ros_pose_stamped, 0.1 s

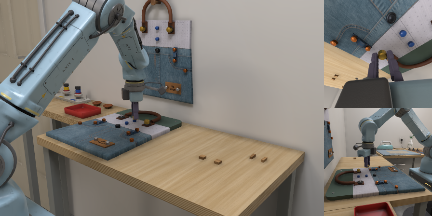R 593 92 66, 0 0 -100, 57 82 0, 19. Camera -172 -667 393, 74 62 -27, 64 -77 -1
pose: {position: {x: 0.5931, y: 0.0915, z: 0.0664}, orientation: {x: -0.296, y: -0.955, z: 0.000, w: 0.001}}
gripper: {position: 0.0186}

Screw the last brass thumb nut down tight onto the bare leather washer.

pose: {position: {x: 0.6156, y: 0.1392, z: 0.0665}, orientation: {x: -0.155, y: -0.988, z: 0.001, w: 0.000}}
gripper: {position: 0.0000}
